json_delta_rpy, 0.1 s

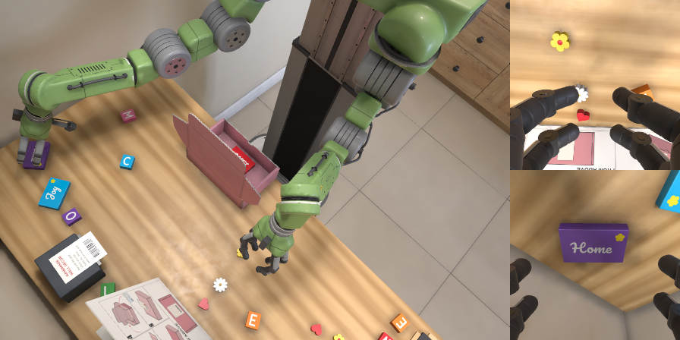R 694 -387 92, 28 -25 -93, 67 74 0, 107, tips 19 -62 146, 18 62 147, -18 61 147, -18 -61 146. L 484 261 140, 31 1 -95, -2 100 0, 28, tips 18 22 147, 18 -22 146, -18 -22 146, -18 22 146. Base. Camera 766 353 1140, -40 -24 -89, -70 70 13

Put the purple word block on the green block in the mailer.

{"right": {"position": {"x": 0.5, "y": 0.2, "z": -0.5}}, "left": {"position": {"x": 0.7, "y": 0.1, "z": -0.4}}}
